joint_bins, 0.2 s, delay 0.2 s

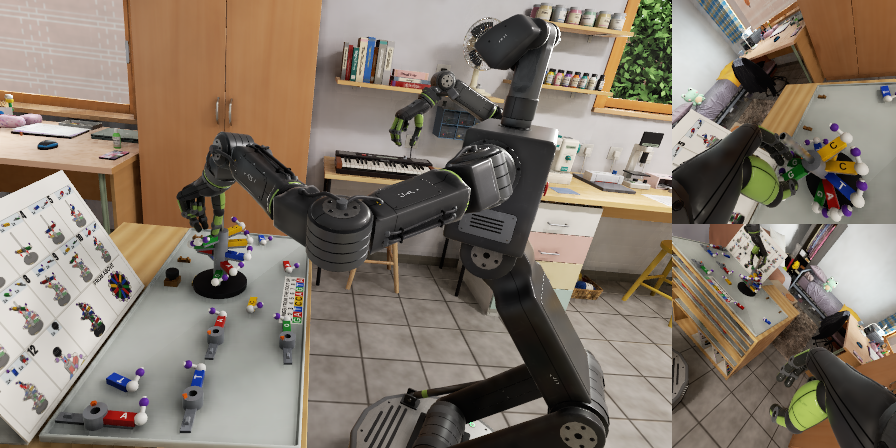R joints 97 90 -69 118 112 -79 -13, 359 -333 308, 0 0 -100, 71 70 -1, 32, tips 15 23 124, 24 70 126, 6 70 125, -10 40 66, -21 39 60. L joints 64 65 -56 93 72 -64 18, 553 364 168, -1 -6 -100, -99 13 0, 25, tips 14 -25 125, 24 -65 125, 6 -65 125, -10 -42 57, -22 -42 51. Torso joints 389. Base. Camera -49 1008 547, 39 -84 -37, -88 -46 11

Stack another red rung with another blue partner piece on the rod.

128 128 128 128 128 128 128 85 128 128 128 128 128 128 128 128 128 128 128 128 128 128 128 135 135 134 116 130 118 124 103 129 128 128 128 128 128 128 128 128 128 128 128 129 129 131 128 128 128 128
